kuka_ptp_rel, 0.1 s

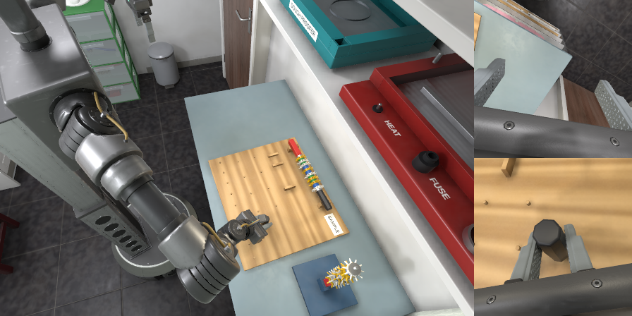R joints 43 72 -117 99 36 -23 -99, 429 -503 57, 77 3 -64, 4 -100 0, 27. L joints 150 28 -119 137 -53 37 -162, 349 190 493, 0 0 -100, 0 100 0, 110. Torso joints 927. Base. Camera 144 -731 1017, 30 46 -83, 84 -54 1

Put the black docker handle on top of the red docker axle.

R: PTP_REL {A1 0.51, A2 0.90, A3 0.17, A4 1.27, A5 -0.54, A6 -0.23, A7 -0.39}
R: GRIP(0.0)
